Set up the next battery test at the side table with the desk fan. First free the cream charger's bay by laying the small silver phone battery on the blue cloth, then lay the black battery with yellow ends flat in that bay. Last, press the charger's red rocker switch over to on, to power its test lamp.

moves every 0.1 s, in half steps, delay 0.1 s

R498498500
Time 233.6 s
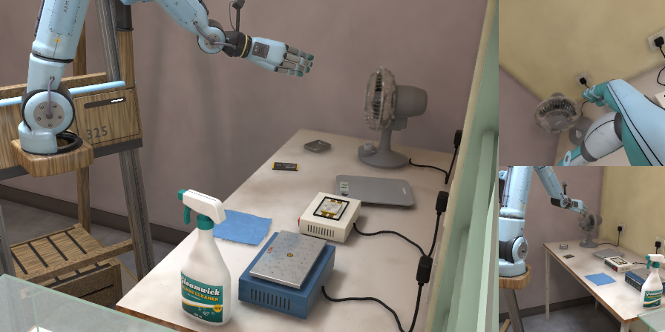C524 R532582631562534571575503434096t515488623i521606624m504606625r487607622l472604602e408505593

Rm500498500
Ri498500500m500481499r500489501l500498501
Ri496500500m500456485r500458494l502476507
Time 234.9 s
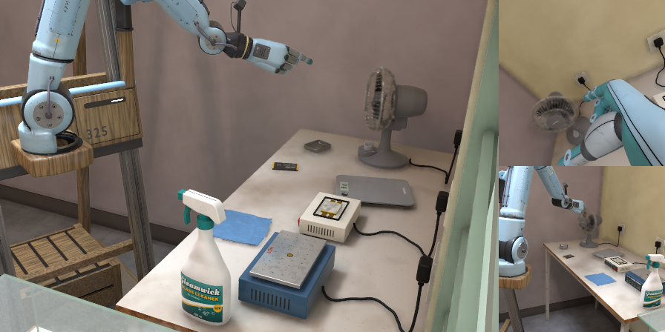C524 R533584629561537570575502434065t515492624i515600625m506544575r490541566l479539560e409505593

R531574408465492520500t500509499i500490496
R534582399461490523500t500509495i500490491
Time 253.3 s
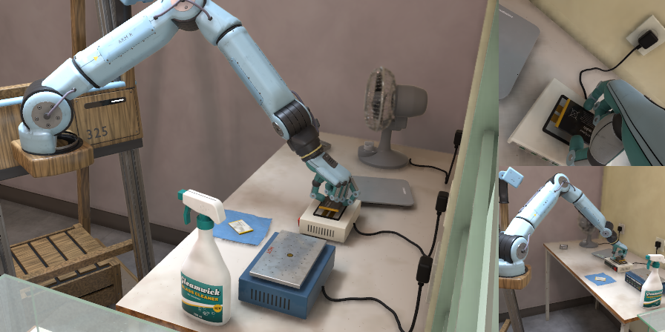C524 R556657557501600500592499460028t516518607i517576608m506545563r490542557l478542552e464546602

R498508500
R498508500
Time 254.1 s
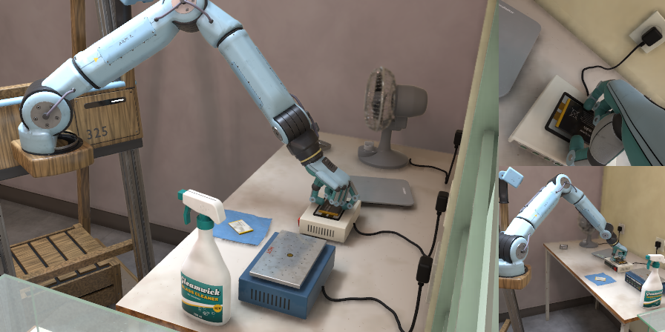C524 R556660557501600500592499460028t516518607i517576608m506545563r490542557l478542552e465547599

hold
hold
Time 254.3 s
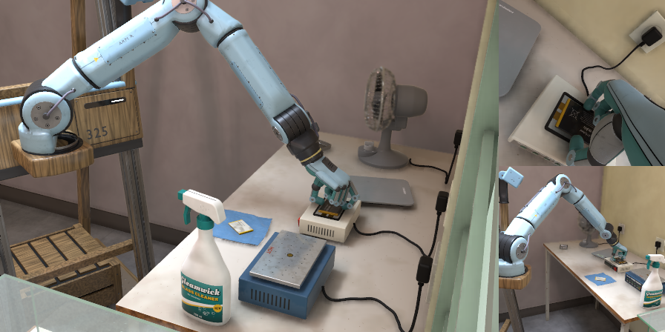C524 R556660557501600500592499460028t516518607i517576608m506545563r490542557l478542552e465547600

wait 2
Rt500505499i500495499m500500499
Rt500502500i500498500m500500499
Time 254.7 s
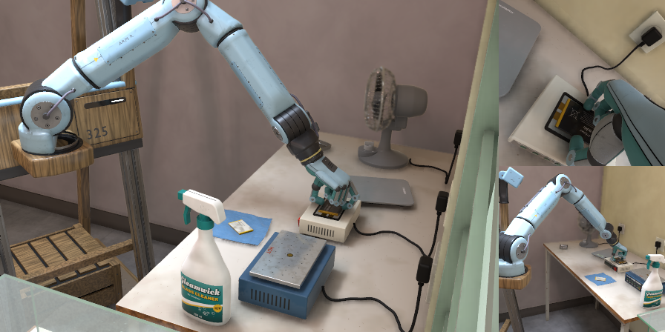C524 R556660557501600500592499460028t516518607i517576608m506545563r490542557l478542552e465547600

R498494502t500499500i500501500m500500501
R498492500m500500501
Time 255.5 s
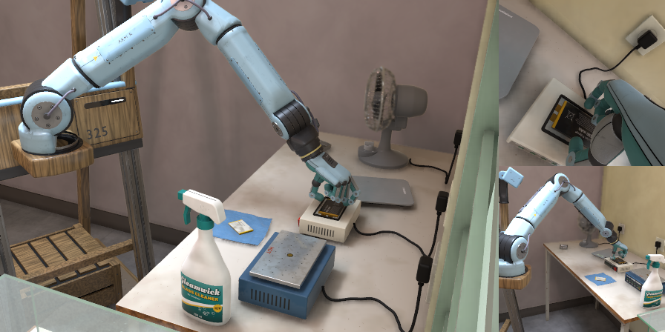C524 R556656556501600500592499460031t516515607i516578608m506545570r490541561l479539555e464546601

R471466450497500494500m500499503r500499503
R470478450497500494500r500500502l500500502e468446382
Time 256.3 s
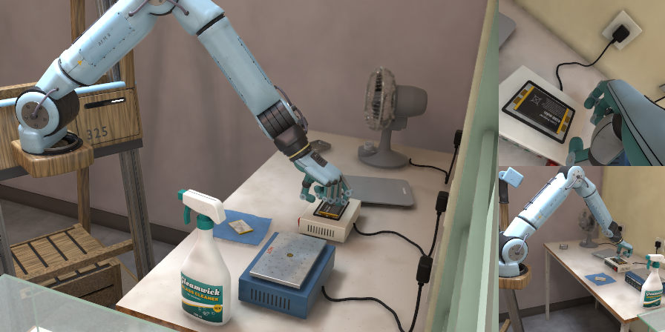C524 R549651544506600498591494460031t516515607i516578608m506544574r491540566l479539559e455534570

hold
hold
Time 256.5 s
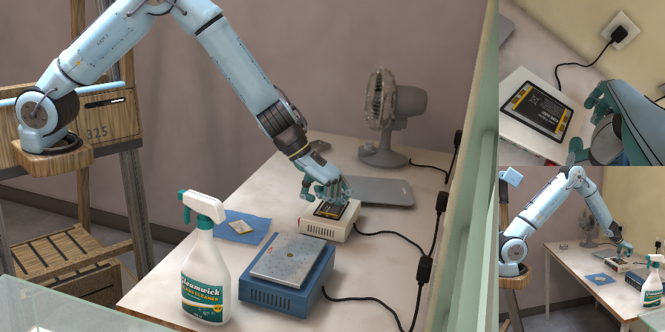C524 R549651543506600498592493460031t516515607i516578608m506544574r491540566l479539559e454533568

hold
Ri499500500
Rt500497504i499506503m500501504
Rt501485511i500521506m499510522r499502513l500501503
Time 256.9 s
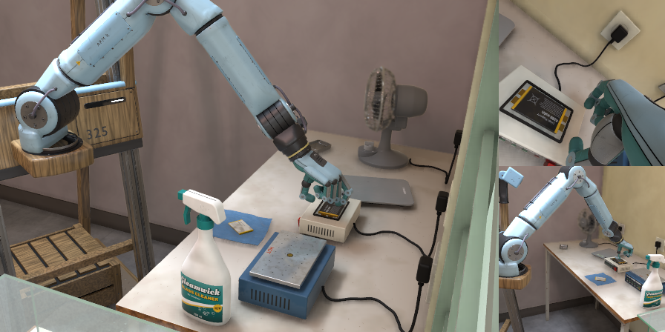C524 R549651543506600498591493460031t516515607i516578608m506544574r490540566l479539559e454533568

Rt501470511i503538503m498542539r497520538l499505527
Rt499459500i505542496m498573531r495563545l495536545
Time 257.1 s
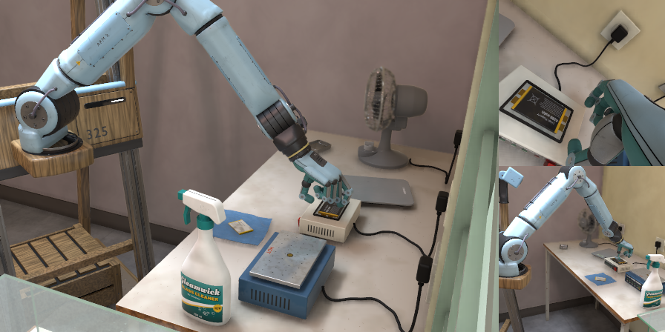C524 R549651543506600498591493460041t517510613i515587612m506545582r490540570l479539560e454533568

Rt496465489i505528493m499570511r496579525l490578525
Ri503513494r500564500l491578495
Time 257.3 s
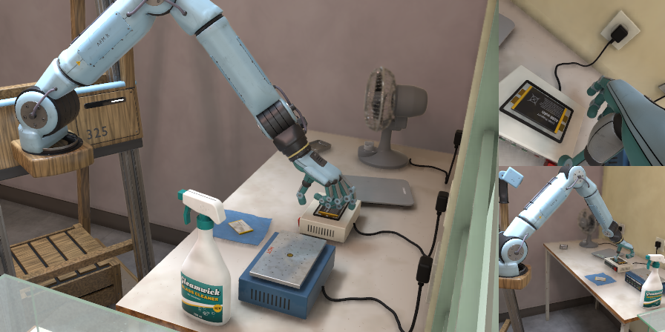C524 R549651543506600498591493460096t517485619i518617613m504584615r487562607l478546590e454533568

Rt500493493m500519493l494547479
Rt501498497m500508496r502514493l500514488
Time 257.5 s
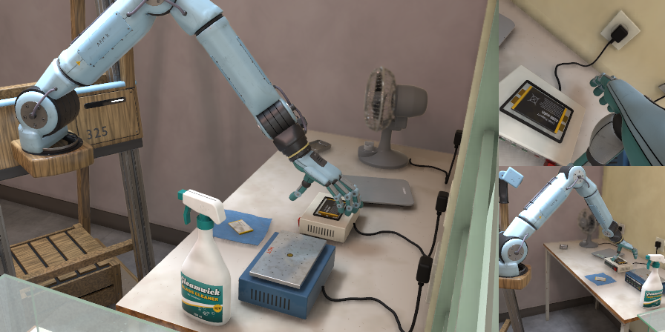C524 R549651543506600498591493460096t514466609i521629608m504623612r486617612l470609598e454533568

R498498500t501500500i500499501m500500501r501503500l502499501
R498512500t500504504i500495505m500495505r500498503l502495505
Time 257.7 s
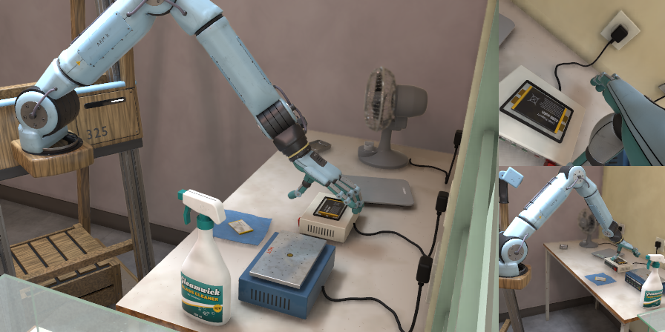C524 R549651543506600498591493460096t515465607i521630607m504629609r487627607l469623585e454533568

R498528500t500506505i500492507l501496505
R498546500i500495504m500494504r500495504l501497503
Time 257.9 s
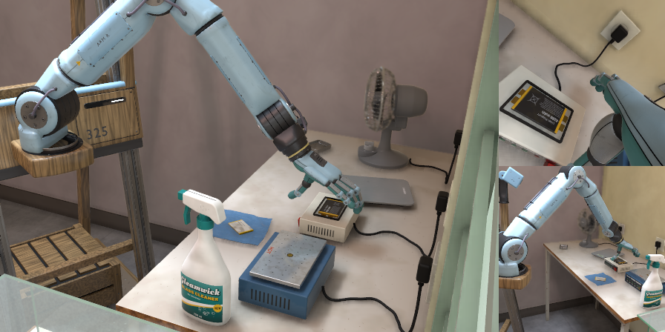C524 R549651543506600498592493460096t515466608i521628608m504627611r488627608l471620589e454533567

R498554500t500503503i500495504m500495503r500496504
R498554500t500502502
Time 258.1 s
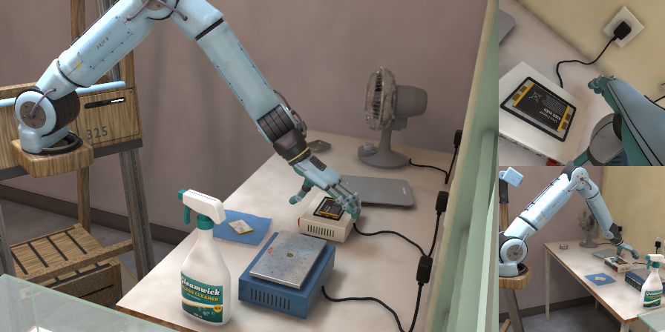C524 R549654543506600498591494460096t515470612i521623613m504624614r487624610l471618591e455535563

R498548500t500502501r500498501
R498532502t500501501
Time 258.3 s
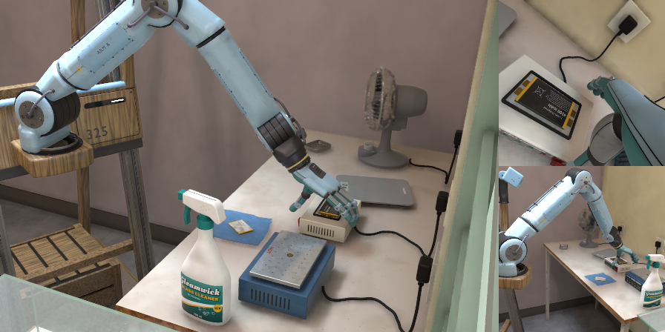C524 R549659543506600498591494460096t515471613i521621615m504621616r488622613l472617592e456538559

Rt500502501i500497502m500499501
Rt500498498i500499500m500500501
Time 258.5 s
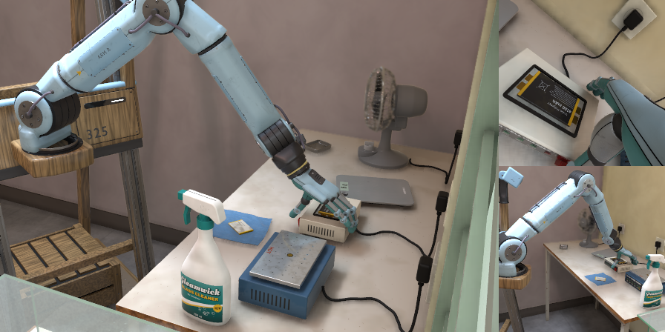C524 R549662543506600498592494460096t515472614i521620615m504620616r488621613l472617592e457540556

Rt500501500
Ri500501499
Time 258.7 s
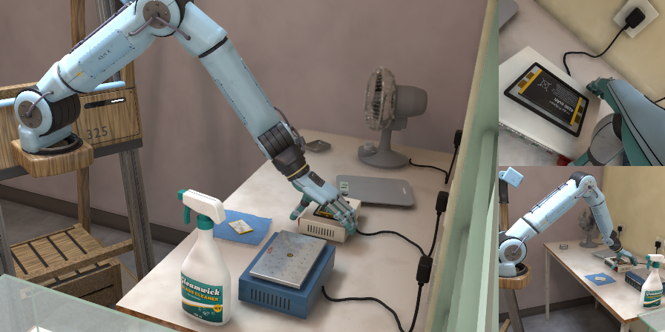C524 R549663543506600498592493460096t515472614i521619616m504620617r488621613l472617592e457541555

Rt500501501m500500499
Rt500497498m500498501r500499501
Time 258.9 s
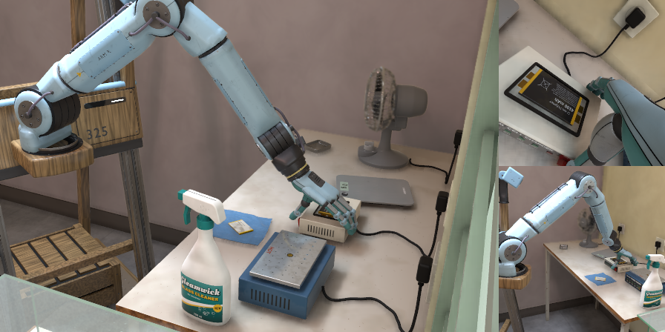C524 R549663543506600498591493460096t515473614i521619615m504620617r488621613l472617592e457541555

Rt499500500i500497503m500494504r500496503l500497503
Rt500505503i500493505m500491506r500492505l500493506
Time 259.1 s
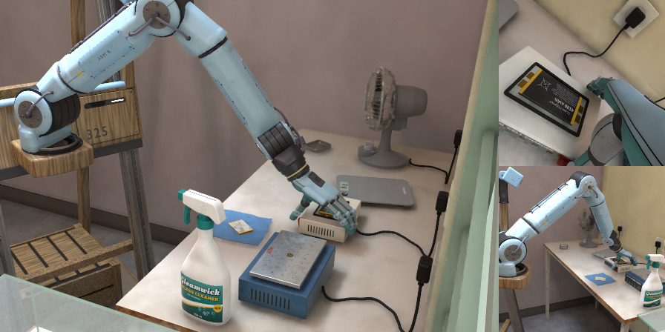C524 R549663543506600498591493460096t515472614i521619615m504620617r488620613l472617592e457541555

Rt500509506i500490507m500489507r500490506l500491507
R500494500500500502500t500509506i500494504m500489505r500489506l500490507
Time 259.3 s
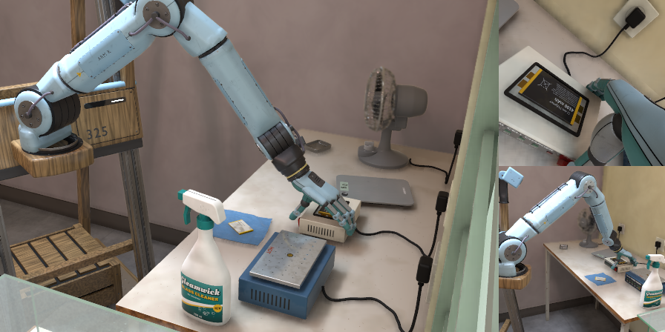C524 R549663543506600498591493460096t515474615i521617618m504615621r488616616l472614595e457541555

Ri500498501m500498501l500495504
R496496503501500504500t500504501i500490504m500497500r500501500l500496503
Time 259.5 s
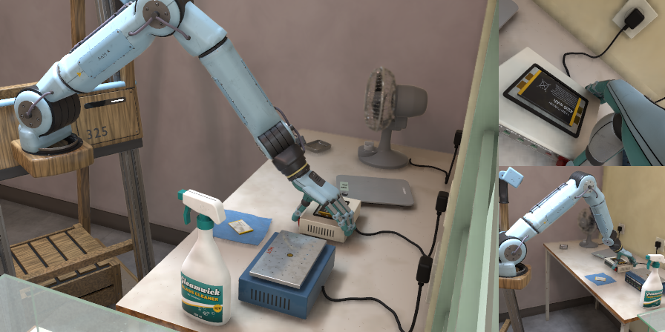C524 R549663543506600498591493460096t515477618i521616620m504611624r487610620l472608600e457541555

R496496503501500504500t500513503i500486505m500494500r501499500e506496536
R498494502501500506500t501520505i499482506m500491501r501498501e507494541
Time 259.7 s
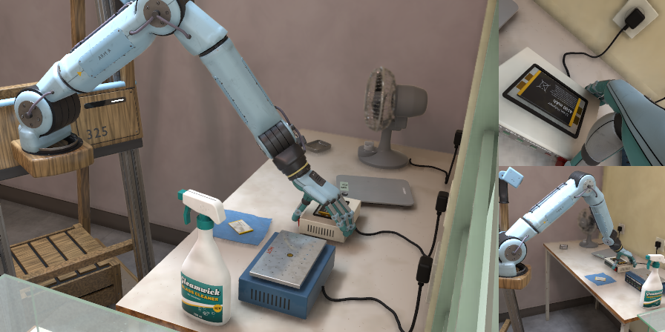C524 R549663543506600498592494460096t515478618i521615620m504612623r487609621l472605602e457541556

R498494502t500518505r500496501e509496541
R498494500501500504500t499520505i499479507m500487503l500498501
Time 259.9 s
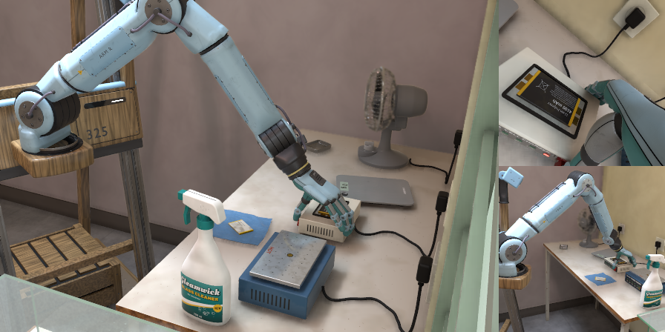C524 R549662543504600498592495460096t516482619i521613621m504610623r487609620l472604603e458540559

Rt498521505i500480507r500496501l500497502
R498496500r501495502
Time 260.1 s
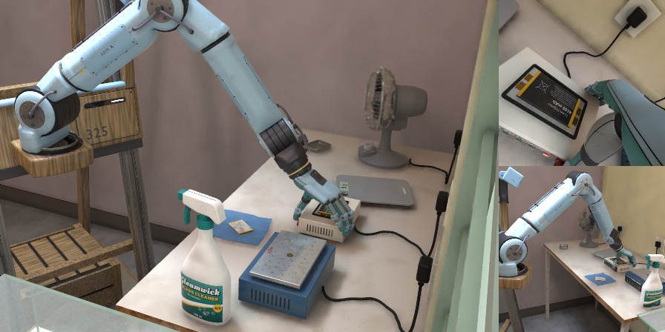C524 R549662543503600498592496460096t516481620i521612621m504609624r487607621l472603603e458540562

Rm500489502
hold
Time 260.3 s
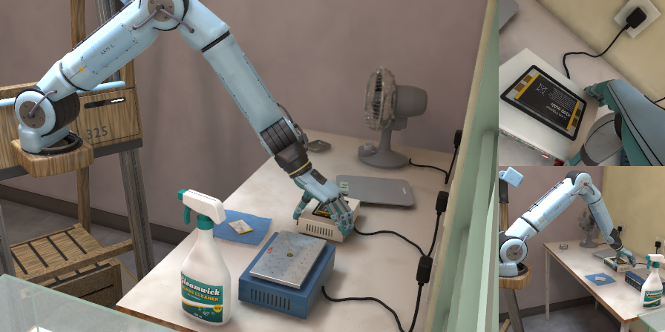C524 R549662543503600498592496460096t515480620i521612622m504608625r487605622l472601604e458540562

Ri499481506m500490501r501499500
hold
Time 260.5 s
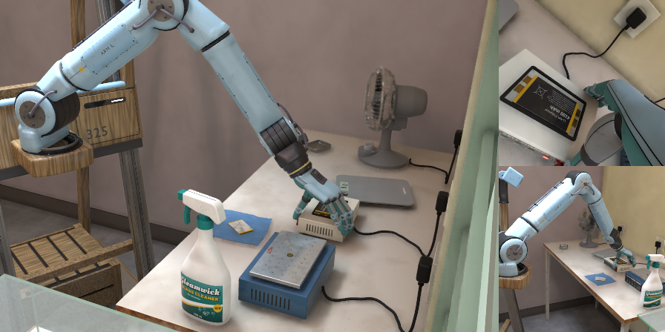C524 R549662543503600498592496460096t514480620i521612622m504608625r487604622l472601604e458540562

hold
Rt500518505i499485505m500492501
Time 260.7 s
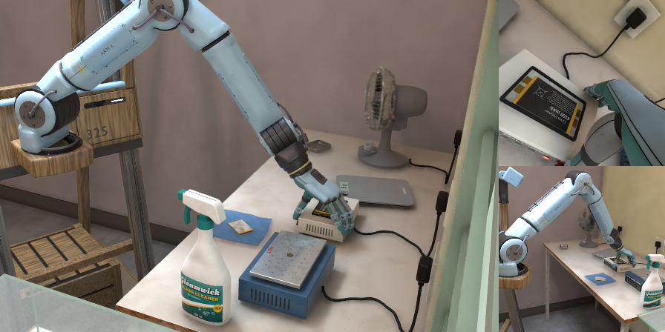C524 R549662543503600498592496460096t514480620i522612622m504608625r487605622l472601604e458540562

R496502501t500507502i500494502m500497500
R496500501t501500500i500501500m500501500r500501500
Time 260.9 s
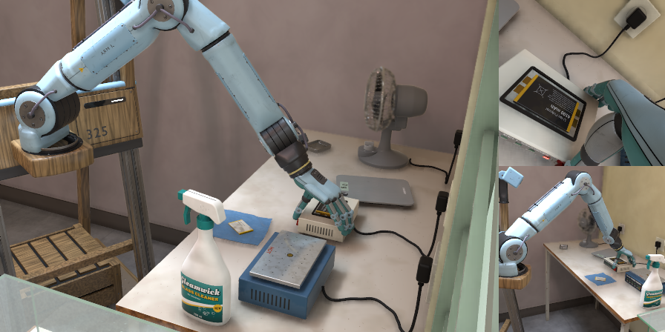C524 R549662543503600498592496460096t514480620i522612622m504608625r487605622l472601604e458540562

R496494501t500499500l500501500
R496476501t500499499i500501499m500500499r500501500
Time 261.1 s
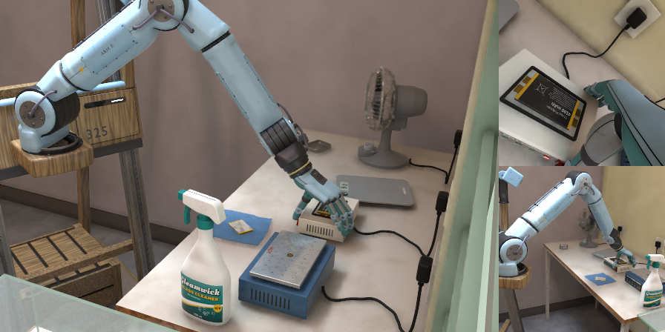C524 R549662543503600498592496460096t514480619i522613621m505609625r487605622l472601604e458540562

R494452501t500499499m500500499r500502499l500501499
R488420504499500494500t500497497i500503498m500502498r500503498l500503498
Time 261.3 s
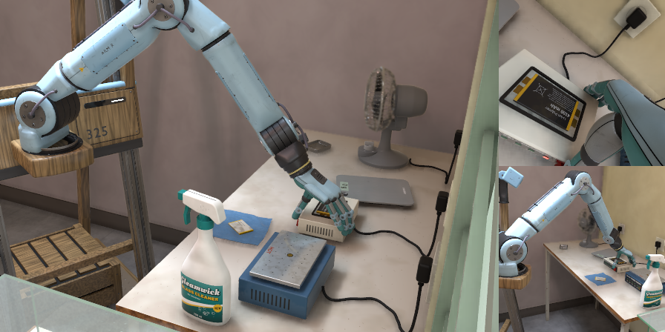C524 R549661543503600499592497460096t514478619i522613621m505610625r487606622l472600605e458539564

R481398505498500486500t500495497i499506496m500508495r500508495l500506496
R468402503496502476500t501494496i499507495m499510493r500511493l500512492e414436421
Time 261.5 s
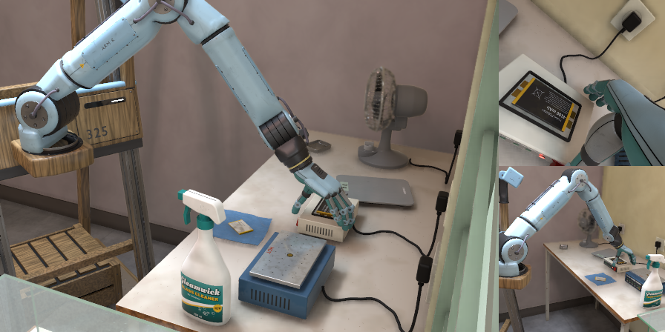C524 R549657543503600499592497460096t514477618i522614620m505611624r487607621l472599605e457537569

R461416507493500471500t498493495i499507494m499511492r500513492l499516489e413448401
R455430509492500465500t499493494i500507494m500509493r501509494l498517486
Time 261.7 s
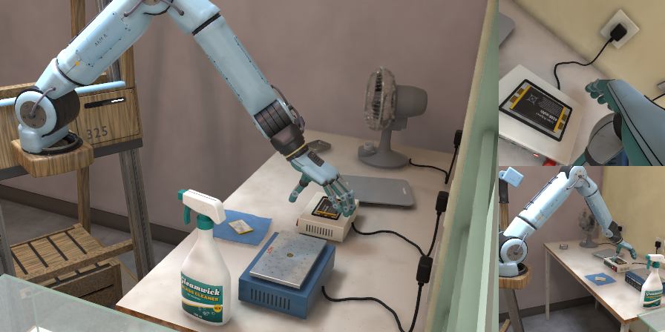C524 R547649543508600498591492460096t514473616i521619617m504617619r487614617l473603603e451531564

R452436514491500459500t501496497i500504496m500505496r500508495
R446442515490500453500t502500499e430482408
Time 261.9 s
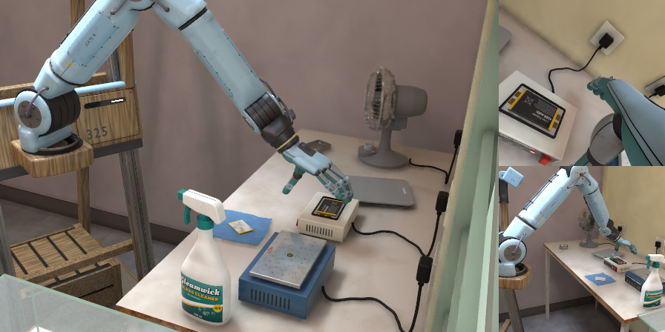C524 R544643544516599495590483460096t513469612i521623613m504623614r487621612l472614595e444528556

R442444518490498449500r500503498e437492411
R440448518490498449500l499503496e447504413
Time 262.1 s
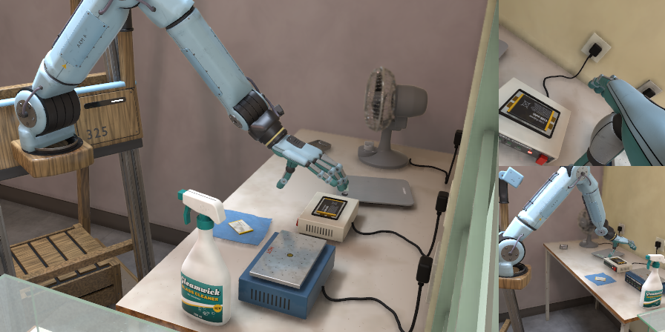C524 R540639544527596492587472460096t514467611i521625611m504625613r487625610l472617592e438526550

R444452517492498453500e457512422
R448458515493498457500e468518430
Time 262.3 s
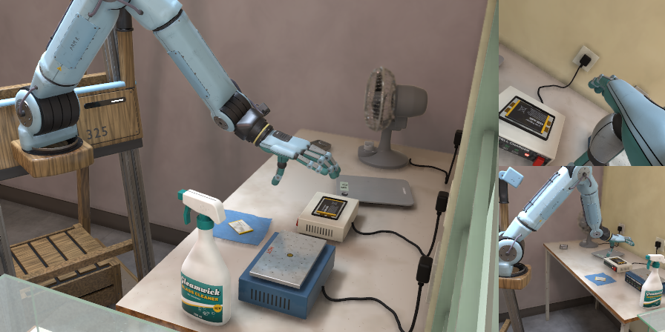C524 R536634546540591489583459462096t515468611i521625611m504625613r487626609l471618592e434525543

R459466511494500466500e479518445
R469476507496500474500l499503497e489516459
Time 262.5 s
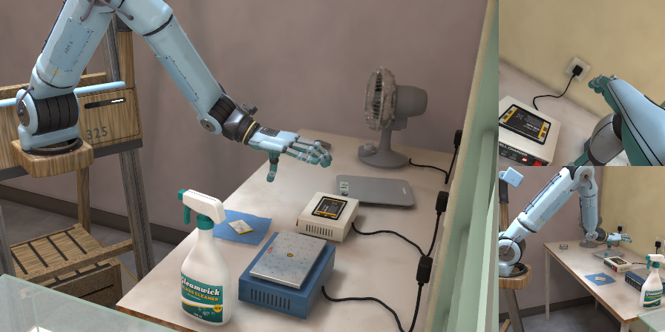C524 R533631547551585487577448463096t515469611i521625611m504625613r487626609l471618591e430526537

R483486505e496512474
Re498506488
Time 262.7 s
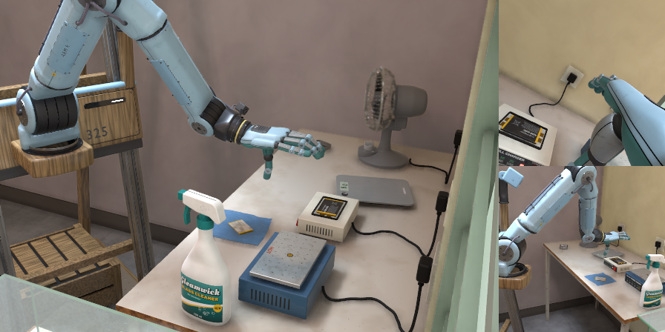C524 R530628547558581486573442464096t515469611i521625611m504625613r487626609l471619591e429528534

hold
hold
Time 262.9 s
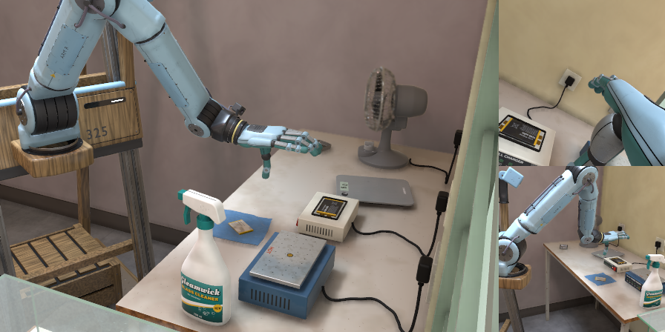C524 R529627548560579485571439464096t515469611i521625611m504625613r487626609l471621589e429528532

hold
hold
